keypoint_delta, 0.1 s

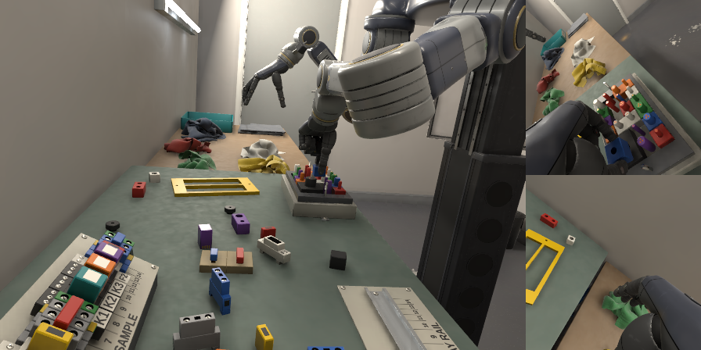R 14 104 1191, 0 100 0, -100 0 -6, 96, tips 15 -12 123, 21 106 124, 4 106 125, -13 107 122, -28 104 102. L 153 214 852, 1 100 0, 6 0 -100, 11, tips 15 -30 124, 16 -66 125, 7 -45 63, -10 -43 56, -22 -42 51. Base. Camera 1179, 2 28 96, 100 -8 0

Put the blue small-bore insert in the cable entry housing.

R500500500500500500500500500 L508499552500501510501501488t502481493i502521493m500501501r500500500l500500500 B500500500
